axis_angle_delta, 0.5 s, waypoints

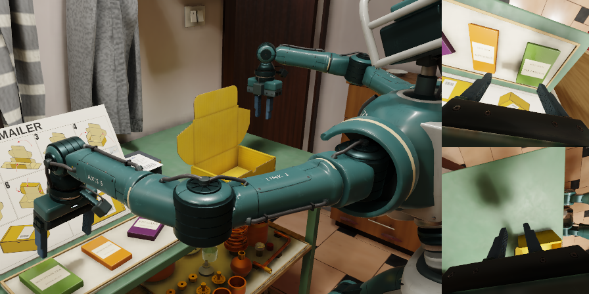R 579 -219 921, -2 0 -100, -100 -3 2, 33. L 500 566 849, 24 1 -97, -6 100 0, 92. Base. Camera -204 896 1359, 61 -70 -38, -75 -66 2

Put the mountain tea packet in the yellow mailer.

right position: 0.0 0.0 0.0; rotation: -0.08 -0.47 -0.88 0.4
left position: 0.3 4.1 -0.7; rotation: 0.80 -0.55 -0.24 0.4; gripper: 10.0
